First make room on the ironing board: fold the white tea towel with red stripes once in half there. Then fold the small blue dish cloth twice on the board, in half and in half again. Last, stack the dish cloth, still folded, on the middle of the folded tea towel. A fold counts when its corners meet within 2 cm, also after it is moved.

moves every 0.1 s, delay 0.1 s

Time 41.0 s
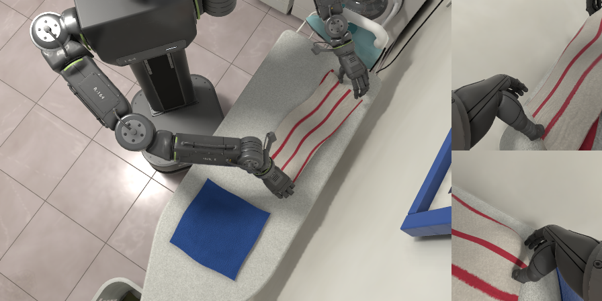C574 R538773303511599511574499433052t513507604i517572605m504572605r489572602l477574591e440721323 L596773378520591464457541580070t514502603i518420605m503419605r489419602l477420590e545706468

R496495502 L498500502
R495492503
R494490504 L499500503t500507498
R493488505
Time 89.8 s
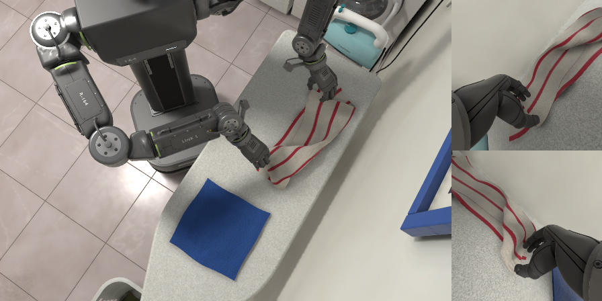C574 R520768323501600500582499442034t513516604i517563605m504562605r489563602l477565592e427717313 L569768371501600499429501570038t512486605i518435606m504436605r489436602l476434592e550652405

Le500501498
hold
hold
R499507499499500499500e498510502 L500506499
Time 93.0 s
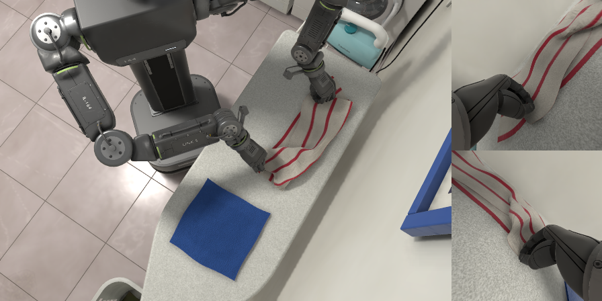C574 R520777321502600499582497442000t515537603i518544603m504539598r489563602l477565592e426727316 L570777371501600500428501570000t515463603i517455602m504462598r489436602l476434592e556661400

hold
hold
R499496501 L499496501
R499492500 L499492501
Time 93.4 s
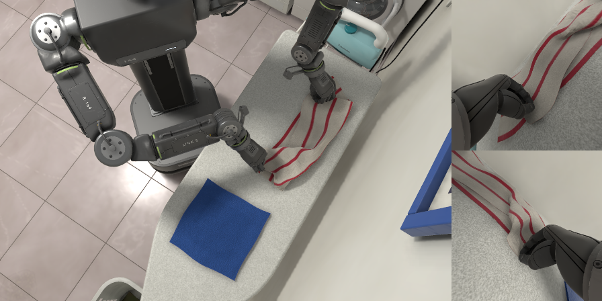C574 R520777322502600499582497442000t515536603i518544603m505538598r489563602l477565592e426727316 L570777371501600500428501570000t515463603i517455602m504462598r489436602l476434592e556661400

R499486500 L499486501
R500483499 L500483501500501500500
R501480498499500498500 L503480502500504500500
R503479496498500498500 L506478504500507500500
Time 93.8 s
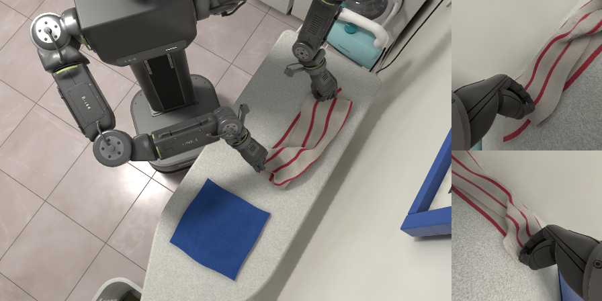C574 R520772321503600498582497442000t515535603i518543603m505538598r489563602l477565592e426725315 L570772371501600500429501571000t515464603i517456602m504462598r489436602l476434592e553656402

R504479496498500498500 L507479506501508501500
R504481496498500498500 L507481506501507501500
R502487498499500498500 L504488505
R500494499 L501494502500502500500
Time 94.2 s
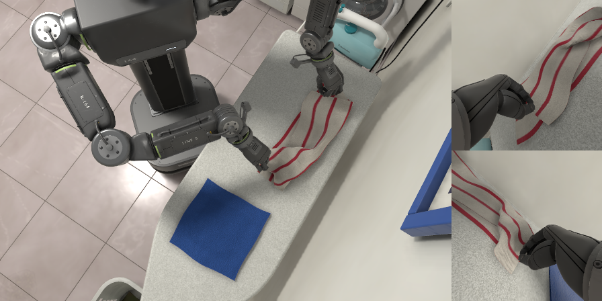C574 R522766319505600496582494443000t515535603i518543603m505538598r489563602l477565592e427722314 L573766372500600500435500576000t515464603i517456602m504462598r489436602l476434592e549651409

L499498501
hold
hold
R501499500498499498500 L499500500498501498500
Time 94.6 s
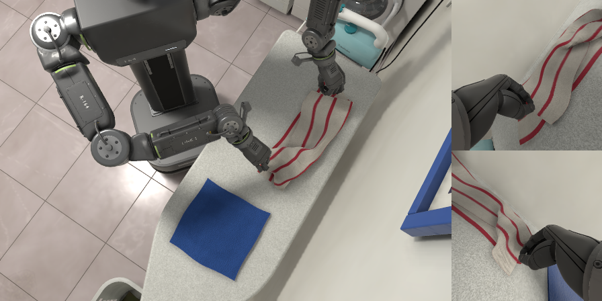C574 R522766319505600496582493442000t515535603i518543603m505538598r489563602l477565592e427722314 L573766372500600500436500577000t515464603i517456602m504462598r489436602l476434592e549651410

R504499498496498496500 L498501500496503497500
R508499496493497493500 L498502500493505495500
R511499494490496490500 L498504500491507494500
R514498493488495487500 L498505499489508492500
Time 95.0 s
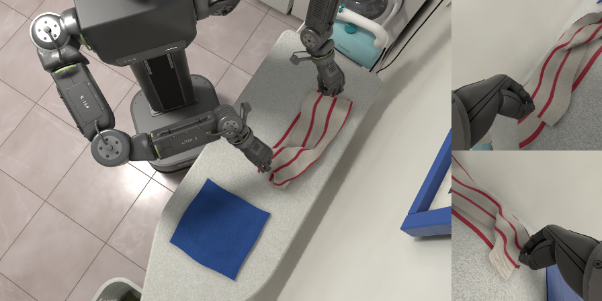C574 R525765318512599489583484446000t515535603i518543603m505538598r489563602l477565592e426723314 L573766372504600493440508580000t515464603i517456602m504462598r489436602l476434592e552654414

R516498492487495486500 L498506499488509491500
R516498492487495486500 L498506498487509490500
R516501492487495486500e499521508 L498507499487509491500
R512507494489495489500e498523509 L497509499490507493500
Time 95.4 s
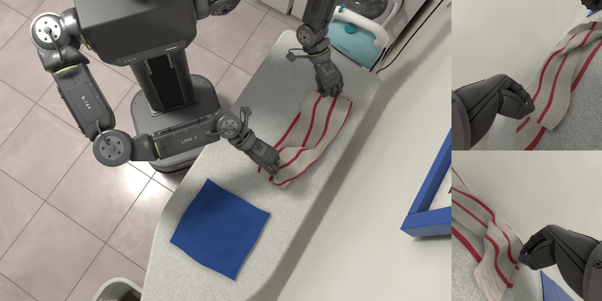C574 R531765314527594477582465454000t515535603i518543603m505538598r489563602l477565592e426726315 L573768371512597479449524583000t515464603i517456602m504462598r489436602l476434592e555659420

R508514496492497492500e499523510 L497511500493505495500
R504521497495498495500e500518509 L498513500496503497500
R501524498 L499514500
R499523499 L499513500
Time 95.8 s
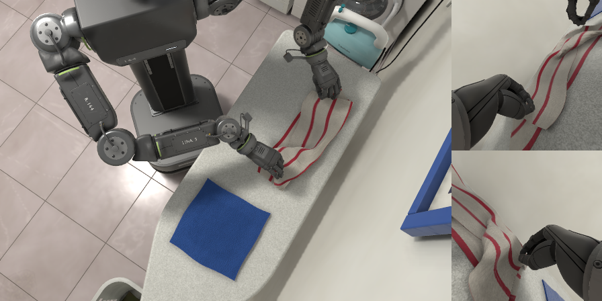C574 R534771312536588469580454461000t515535603i518543603m505538598r489563602l477565592e426734319 L573773370516594470456534583000t515464603i517456602m504462598r489436602l476434592e560669424

R499519500e500516509 L499512501
R499514500e500515509 L498509501
R499511500e500514508 L499508501
Re500508505
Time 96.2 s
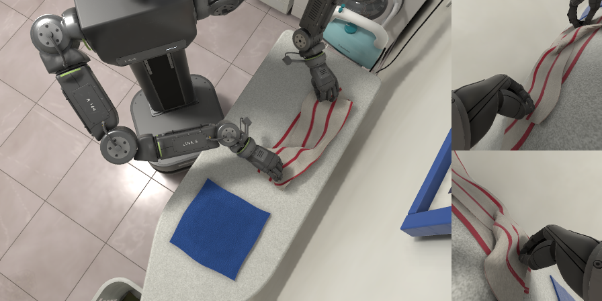C574 R534777312536588469580454461000t514536603i518543603m505538598r489563602l477565592e425739321 L573777370516594470456534583000t515464603i517456602m504462598r489436602l476434592e562673425

hold
hold
Rt501504499
hold
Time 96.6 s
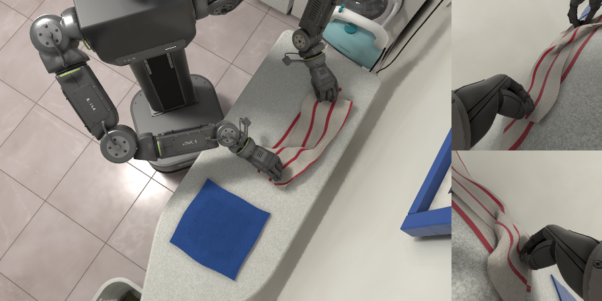C574 R534777312537588469580453462000t514537603i518544603m505538598r489563602l477565592e425740322 L573777370516594470456534583000t515464603i517456602m504462598r489436602l476434592e562674425

hold
R500503496 L503502503
R501503493 L508502505
R502503490 L512501508
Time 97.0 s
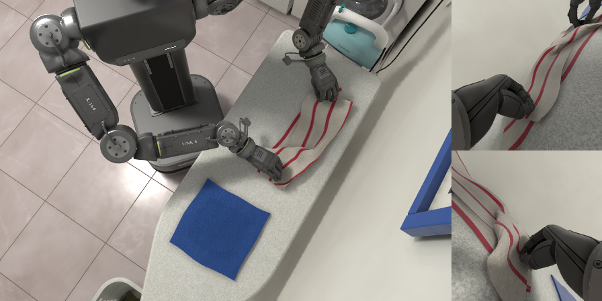C574 R534777311537588469580453462000t515537603i518544603m505538598r489563602l477565592e425740322 L574777371516594470456534583000t516463603i517455602m504462598r489436602l476434592e562674425

R504503489 L515501509
R504503487 L516501510
R504503487 L517501510
R504503487 L517501510
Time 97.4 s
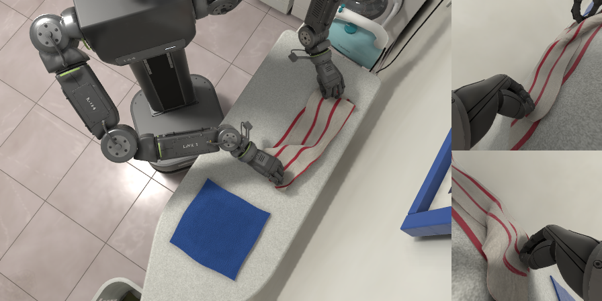C574 R536777308537588469580453462000t515537603i518545603m505538598r489563602l477565592e426739322 L579777374516594470456534583000t516463603i517455602m504462598r489436602l476434592e562673426

R503503487 L517501510
R503503487 L515501510
R502503489 L513501509
R501503492 L509501506
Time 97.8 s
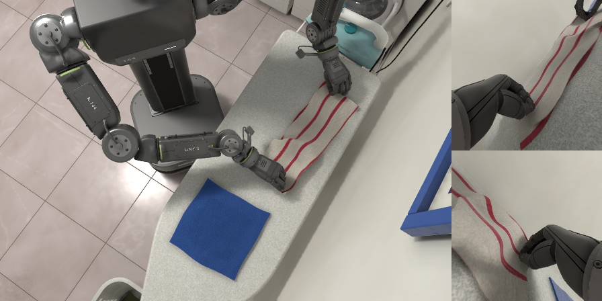C574 R537777305537588469580453462000t515537603i518545603m505538598r489563602l477565592e427738322 L584777377516594470456534583000t516463603i517455602m504462598r489436602l476434592e562673426

hold
hold
hold
hold
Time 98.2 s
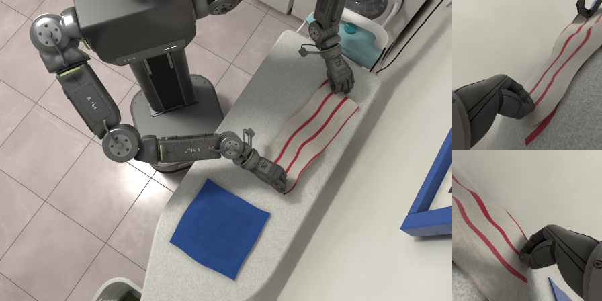C574 R537777304537588469580453462000t515537603i518545603m505538598r489563602l477565592e428738322 L585777378516594470456534583000t516463603i517455602m504462598r489436602l476434592e562673427

L501501503
L501501506
L501501509
L501501510
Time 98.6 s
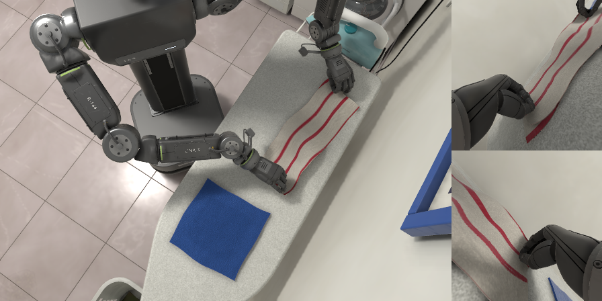C574 R537777304537588469580453462000t515537603i518545603m505538598r489563602l477565592e428738322 L586777379516594470456534583000t516463603i517455603m504462598r489436602l476434592e562673427

L501501511
L501501511
L501501510
L501501509
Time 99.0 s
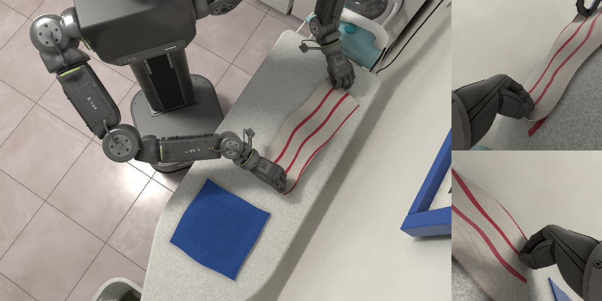C574 R537777304537588469580453462000t515537603i518545603m505538598r489563602l477565592e427738322 L586777382516594470456534583000t516462603i517455603m504462598r489436602l476434592e561672427

L501501506
hold
hold
hold
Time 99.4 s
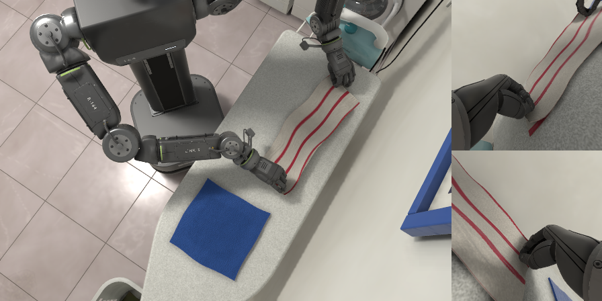C574 R537777304537588469580453462000t515537603i518545603m505538598r489563602l477565592e427738322 L587777383516594470456534583000t516462603i517455603m504462598r489436602l476434592e561672427

hold
R499501498t499500500i500496498m500502502r500497500l499497500 L499500502
R499495498t497484501i500510502m499516507r500492500l500492500 L499496502
R498487499t496475501i500516502m500518506r500498500l500499500 L499491501
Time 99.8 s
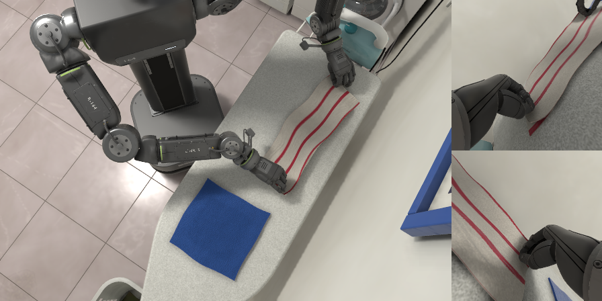C574 R537777303537588469580453462000t515537603i518545603m505539599r489562602l477563592e427738322 L587777384516594470456534583000t516463603i517455603m504462598r489436602l476434592e561672427

R496478500t496467500i500520502m499523504r500507500l500507500 L499485501
R492472500501500500500t497465498i500519501m499520502r500513500l500514500 L499481501
R481474494503499500500t499474497i500517500m499519501r500514500l500512499e484483482 L500480500501500500500
R471480487506498500500t501494500m500513500r500511500l501507499 L502482499502501501500
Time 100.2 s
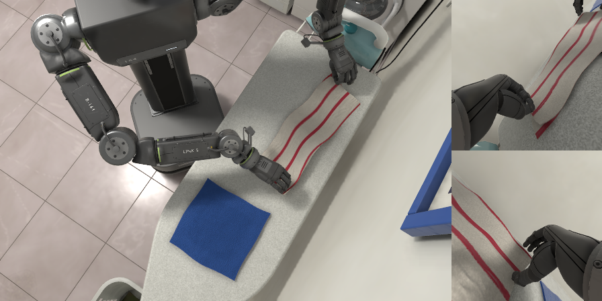C574 R535769303536588470580454461062t511496602i518572606m503570606r489571602l477573592e425734318 L587772384516594470456534583000t515464603i517456602m504462598r489436602l476434592e559666426

R460488479508498500500t501505502 L504484498503501501500
R455493475510497499500t501508502 L505486498503501502500
R452497473510497499500l500502500 L505487499503501502500
R451498473510496499500e452483481 L505488499503501502500
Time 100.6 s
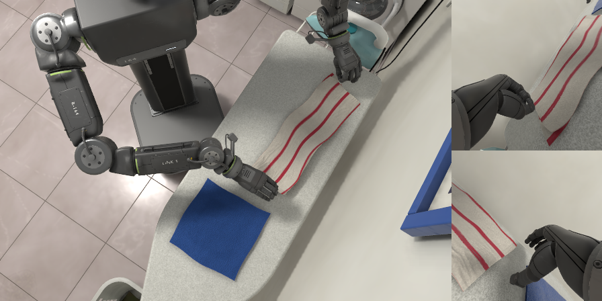C574 R520766295538591481581458459063t512501604i518577605m504577605r489577602l477577591e409730310 L589767383514596474457530585000t515464603i517456602m504462598r489436602l476434592e556661424

R451498474510496500500 L506489499503501502500
R453499475510497500500l499501500 L506490499504501502500
R460499478509498500500 L505491499503501501500
R470499484507498500500 L503493499502501501500
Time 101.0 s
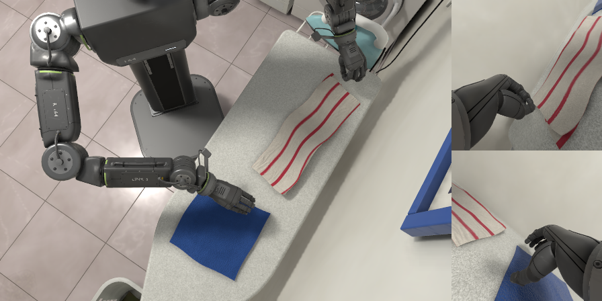C574 R504766287539592493582462457062t513502604i518577605m504577605r489577602l477577591e393724306 L591764382511597478457525587000t515464603i517456602m504462598r489436602l476434592e554658423

R482499491 L501495500
R491499496
hold
hold
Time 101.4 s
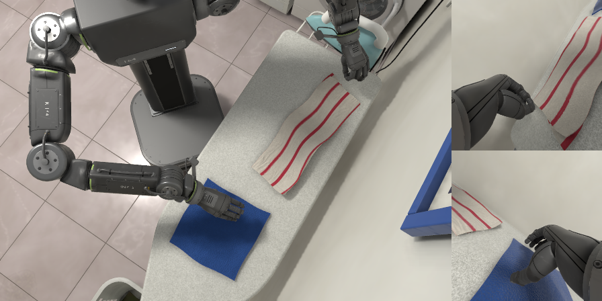C574 R500765285539592497583463457062t513502604i518577605m504577605r489577602l476578591e390721305 L592762382510597478457524587000t515464603i517456602m504462598r489436602l476434592e554657422

hold
hold
hold
R506500506t500506500i500495500m500495500r500495500l500495501 L497501501
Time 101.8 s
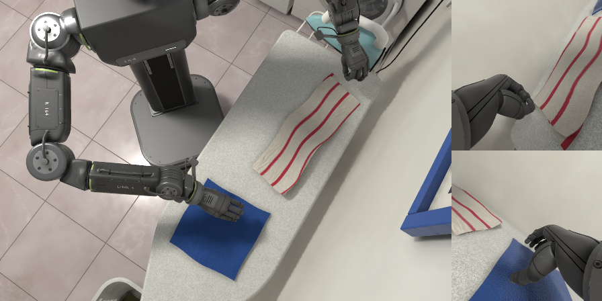C574 R500765285539592497583463457062t513502604i518577605m504577605r489577602l476578591e390721305 L592762382510597478457524587000t515464603i517456602m504462598r489436602l476434592e554657422

R514499512499501501500 L495502503499500499500
R524498519497502502500t500506500i500495500m500495500r500495500l500495500 L493504504498499498500
R531497523496503503500t500505500i500495500m500495500r500495500l500495500 L491506506497499498500
R535498526496504503500t500505500i500495500m500495500r500495500l500495500e539508507 L490507506497499498500
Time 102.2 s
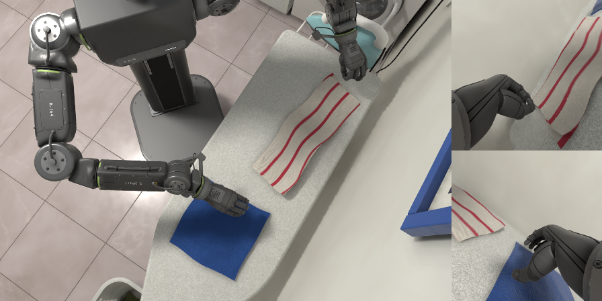C574 R507765290537593494583464456049t513509604i518570605m504571605r489571602l477571592e397724306 L590764383512596476457526586000t515464603i517456602m504462598r489436602l476434592e554658424

R537497527496504503500t500505500i500495500m500495500r500495500l500494500 L490507506497499498500
R537497528496504503500t500504500i500495500m500495500r500495500l500494500 L489506505497499498500
R537497528496503503500t500504500i500495500m500495500r500495500l500495500 L489506506497498498500
R536498527496503502500t500504500i500495500m500495500r500495500l500494500 L489507506497499499500
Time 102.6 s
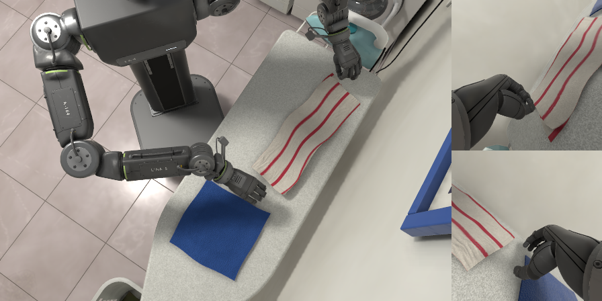C574 R521765298532594488582466454037t513514604i518564605m504564605r489564602l477563592e412725309 L587766385515595473457531585000t515464603i517456602m504462598r489436602l476434592e555661425

R535500526496503502500t500504500i500495500m500495500r500495500l500495500 L490508506497499499500e506510502
R528507521497503502500t500504500i500495500m500495500r500495500l500495500 L491510505497499499500e508512500
R521515516t500504500i500495500m500495500r500495500l500495500 L492512504e508514502
R512521509t500504500i500495500m500495500r500495500l500495500 L493514502
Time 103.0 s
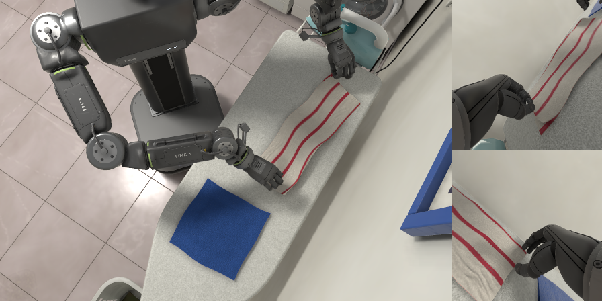C574 R532767305529594484582467453026t513519604i518558605m504558605r489558602l477557592e424727315 L584770387516594470456534583000t515464603i517456602m504462598r489436602l476434592e558664426

R507523506t500504500i500495500m500495500r500495500l500495500 L494514502
R503519503t500504500i500495500m500495500r500495500l500495500 L496513502
R501515502t500504500i500495500m500495500r500495500l500495500 L498511502
R499511501t500504500i500495500m500495500r500494500l500495500 L499510502
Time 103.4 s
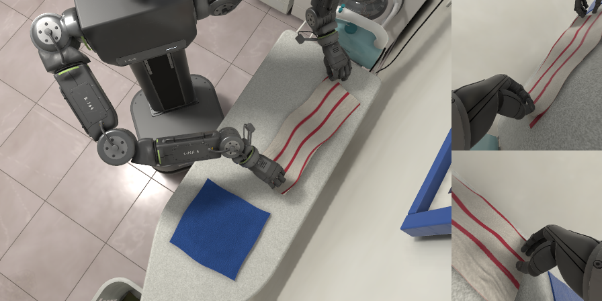C574 R534774307529594484581467453015t513524604i518551605m504552605r489552602l476550592e427731318 L583775387516594470456534583000t515464603i517456602m504462598r489436602l476434592e560669427

R499509501t500504500i500495500m499495500r500494500l500495500e503503503 L499508502
Rt500505500i500494500m499495500r500494500l501495500e502500501 L498506501
Rt500504500i500494500m500495500r500494500l501495500 L499502501
Rt500504500i500494499m500495500r500494500l500495500
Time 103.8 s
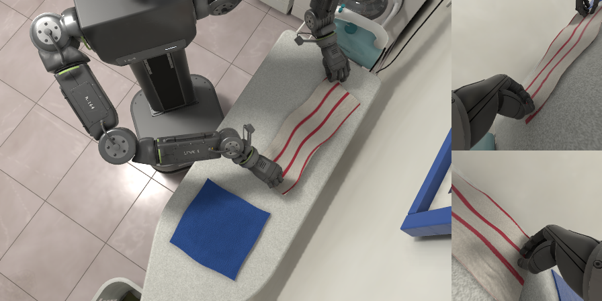C574 R534776307529594483581466453003t513530604i518545606m503545605r489544603l477544592e427732318 L583777388516594470456534583000t514464603i517456602m504462598r489436602l476434592e561671428

Rt500503501i500494499m500495500r500494500l500496500
Rt500503501i500495499m500494500
Rt500504500
Rt500506500
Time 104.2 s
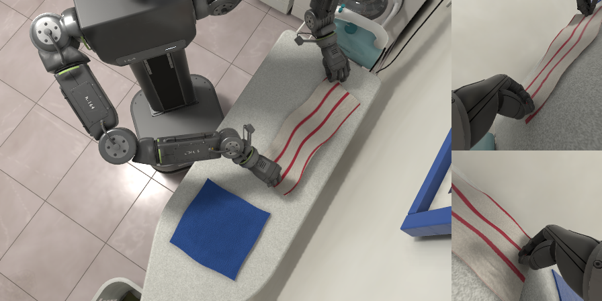C574 R534776307529594484581466453000t512533605i518540605m503539606r489538603l477540592e427732318 L583777388516594470456534583000t515464603i517456602m504462598r489436602l476434592e561671428

Rt500507499
Rt500508499
Rt501509497i499495498m501497498
Rt503521490i498488494m501493496
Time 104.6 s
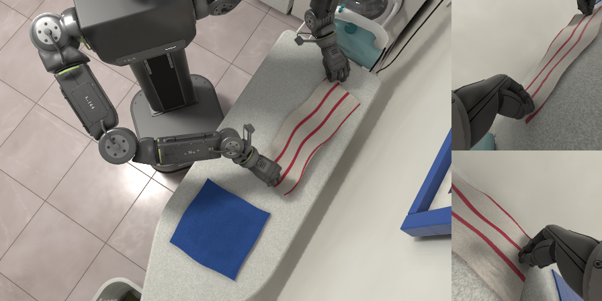C574 R534776307529594484581466453000t512534606i519540605m503539606r489538603l477540592e427732318 L583777388516594470456534583000t515464603i517456602m504462598r489436602l476434592e561671428

Rt505537480i496481490m501489494
Rt508546468i496475484m502486491
R499500500t509543468i496473483
Rt509540469i496475484
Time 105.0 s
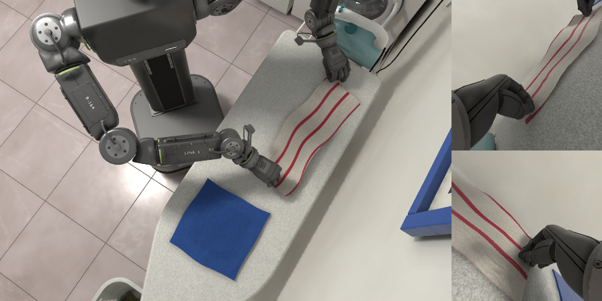C574 R534777307529594483581466453000t512543603i518539604m503539606r489538603l477540592e427732318 L583777388516594470456534583000t515464603i517456602m504462598r489436602l476434592e561671428

R501500499t508537470 L500501503
R504500498t509535471 L502501505
R506500498t509533473 L503501507
R507499498t508531475i496477485 L503500508
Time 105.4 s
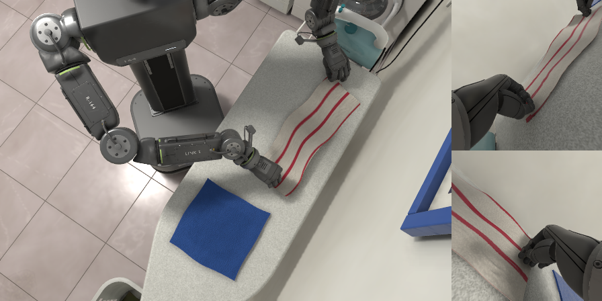C574 R535777306529594484581467453000t511551599i518538604m504533602r489538603l477540592e428732319 L583777388516594470456534583000t515463603i517456602m504462598r489436602l476434592e561671428

R508499498t508527478m501494496 L503500509
R507499499 L503500508
R504499499m501494496 L501500506
hold
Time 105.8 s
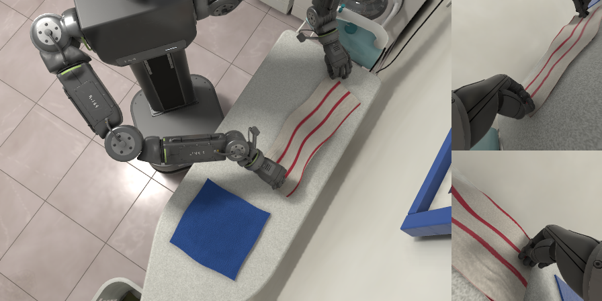C574 R538777305529594484581467453000t511553598i518536603m504532601r489538603l477540592e431731320 L585777391516594470456534583000t516463603i517456602m504462598r489436602l476434592e561671428

hold
hold
hold
hold
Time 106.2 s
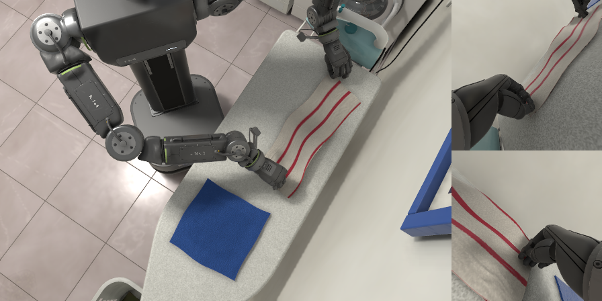C574 R538777305529594483581466453000t511553598i518536603m504532602r489538603l477540592e431731320 L585777391516594470456534583000t515463603i517456602m504462598r489436602l476434592e561671428

hold
hold
hold
hold
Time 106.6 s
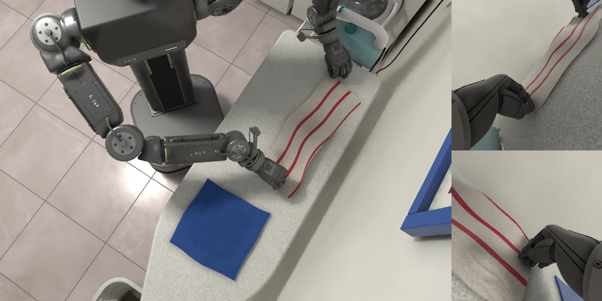C574 R538777305529594484581466453000t511553598i518536603m504532602r489538603l477540592e431731320 L585777391516594470456534583000t515463603i517456602m504462598r489436602l476434592e561671428

hold
hold
hold
R499493501 L500494501
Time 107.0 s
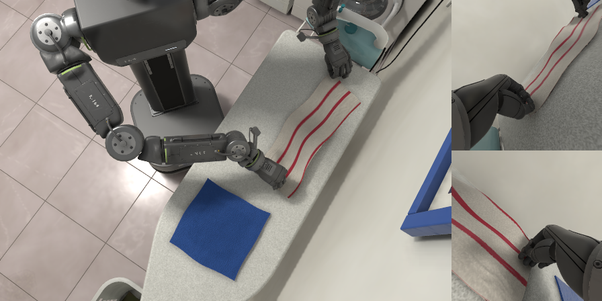C574 R538777305529594483581466453000t511553598i518536603m504532602r489538603l477540592e431731320 L585777391516594470456534583000t515463603i517456602m504462598r489436602l476434592e561671428

R499487501 L500488501
R498480500 L499481501
R497478499 L498477501
R497478500 L498477501
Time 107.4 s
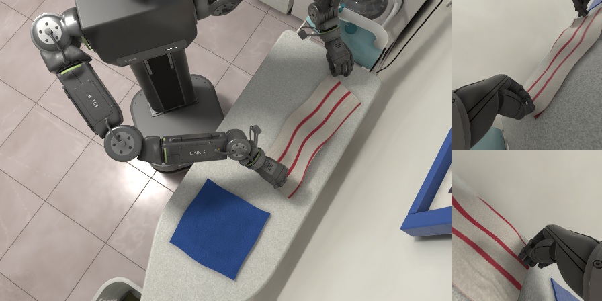C574 R538771305529594483581466453000t511553598i518536603m504532602r489538603l477540592e431729319 L585772391516594470456534583000t515465603i517457602m504462598r489436602l476434592e558666427

R498480500t502484505i500506502m499510503r500504500l500504500 L499480500
R499486501 L499487500
Rt501489504i500502501m499508503l500503500
Rt502503499i500494497m499504502
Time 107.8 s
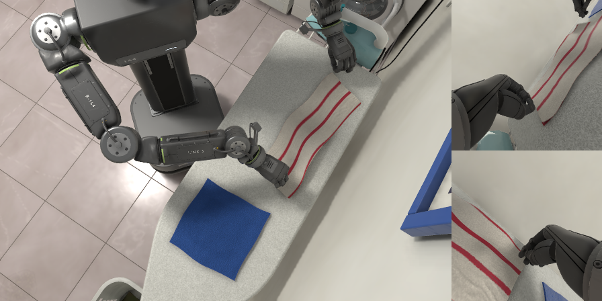C574 R538766305529594483581466453000t511550598i518539604m504533600r489541602l477543592e430727318 L585767391516594470456534583000t515465603i517457602m504462598r489436602l476434592e556662426

Rt501495503i501499498m498507503
R498499500t500489506i501502499m498508503
Rt499488506
Ri501503501
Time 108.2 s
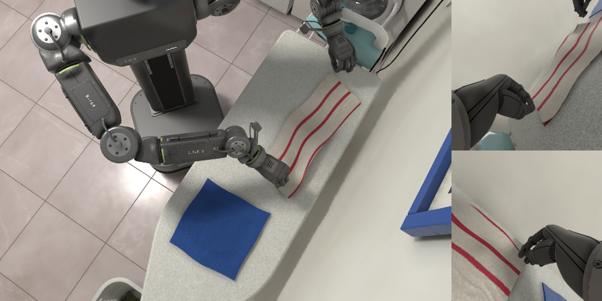C574 R538766305529594483581466453000t512549600i519539603m503537601r489542603l477544592e430726318 L585767391516594470456534583000t515465603i517457602m504462598r489436602l476434592e556662426

Le498502514
Le494504529
Le490508542
Rt498491504i501502501 Le487510546
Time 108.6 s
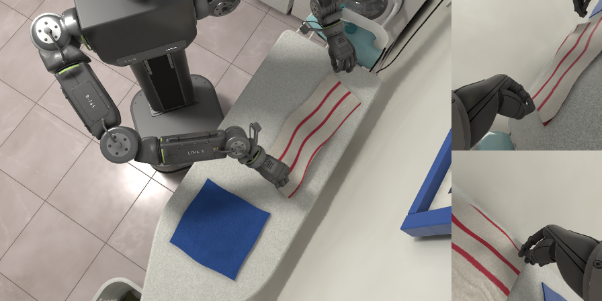C574 R538766305529594484581466453000t512549600i519539603m503537601r489542603l477544592e430726318 L585767391516594470456534583000t515465603i517457602m504462598r489436602l476434592e554662434

Le486513546
Rt498491503i501502501 Le485516544
Rt497487503i501503501m500505502 Le484518542
Le483521541
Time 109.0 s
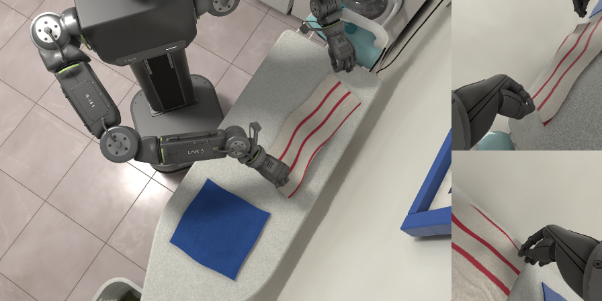C574 R538766305529594484581466453000t512549601i520540603m503538601r489542603l477544592e430726318 L585767391516594470456534583000t515465603i517457602m504462598r489436602l476434592e549667450

Rt497491503i501501501 Le483524539
Ri501501501 Le482527537
Le481530535
Le480534533
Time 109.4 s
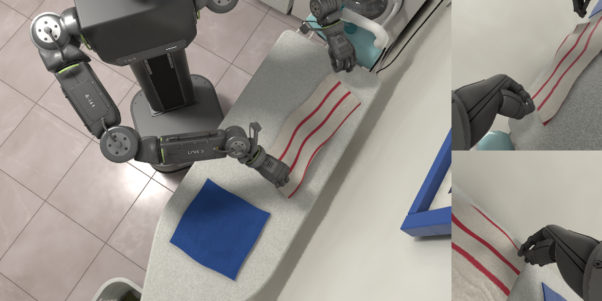C574 R538766305529594484581466453000t513548601i521540604m504538601r489542603l477544592e430726318 L585767391516594470456534583000t515465603i517457602m504462598r489436602l476434592e543676463

Le479536532
Ri501501501 Le481536526
Rt496491503 Le485531519
Le490523511
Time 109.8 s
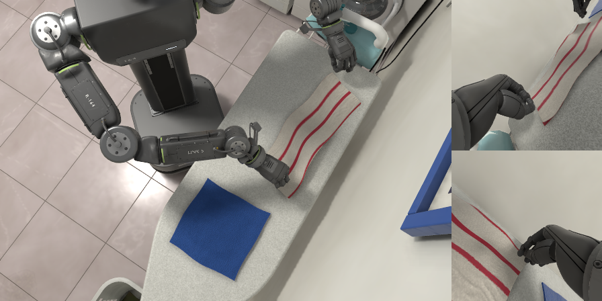C574 R538766305529594484581466453000t513548601i522541605m504538601r489542603l477544592e430726318 L585767391516594470456534583000t515465603i517457602m504462598r489436602l476434592e537688473

Le494512507
Le498507502
hold
Le500502500
